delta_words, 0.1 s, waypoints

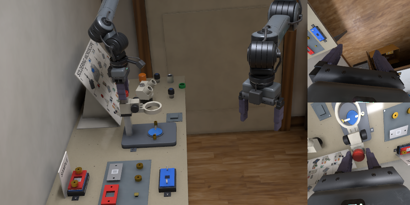R -197 817 1521, 0 100 0, -15 0 -99, 43. L 241 714 1094, 0 100 0, 80 0 -60, 94. Base. Camera 1027, -5 49 87, 100 10 0

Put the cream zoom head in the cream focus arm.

R up 20 tipaway 0 open 29 L right 0 B499500500
